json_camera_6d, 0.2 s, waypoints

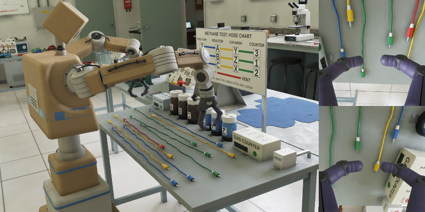R 217 92 1459, 17 92 35, 78 -35 53, 27, tips 0 -22 130, 0 21 131. L -118 -53 2041, 6 96 28, -85 20 -49, 26, tips 0 22 130, 0 -21 131. Base. Camera 629, -7 -96 -28
{"right": {"position": [0.217, 0.092, 1.459], "rotation": [-0.609, -0.184, 0.772, 0.775, -0.347, 0.528], "gripper": 0.027, "thumb": [0.000, -0.022, 0.130], "index": [0.000, 0.021, 0.131]}, "left": {"position": [-0.118, -0.053, 2.041], "rotation": [0.523, 0.206, -0.827, -0.850, 0.198, -0.489], "gripper": 0.026, "thumb": [0.000, 0.022, 0.130], "index": [0.000, -0.021, 0.131]}, "base": [0.000, 0.000, 0.000]}

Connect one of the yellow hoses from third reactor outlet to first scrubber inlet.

{"right": {"position": [0.217, 0.092, 1.459], "rotation": [-0.608, -0.182, 0.773, 0.775, -0.347, 0.528], "gripper": 0.027, "thumb": [0.000, -0.023, 0.130], "index": [0.000, 0.021, 0.131]}, "left": {"position": [-0.118, -0.053, 2.041], "rotation": [0.524, 0.205, -0.827, -0.849, 0.199, -0.489], "gripper": 0.026, "thumb": [0.000, 0.022, 0.130], "index": [0.000, -0.022, 0.131]}, "base": [0.021, -0.016, -0.025]}
